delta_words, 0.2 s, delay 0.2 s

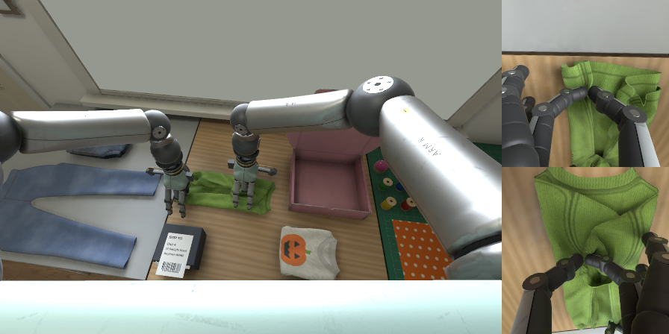R -14 710 376, -1 100 -5, -16 -5 -99, 0, tips 0 -11 143, 23 78 145, 0 6 143, -23 78 145. L -231 720 352, -1 100 -6, 20 6 98, 0, tips 0 12 145, 23 -77 145, 0 -4 144, -23 -78 146. Base. Head 0 57. Camera 748, 0 84 54, 100 0 0

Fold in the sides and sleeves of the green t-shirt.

R away 2 tipaway 0 close 1t500507497i500500500m500490496r500500500 L away 1 tipaway 0t500492497i500488494m500506497r500488493 B500500500
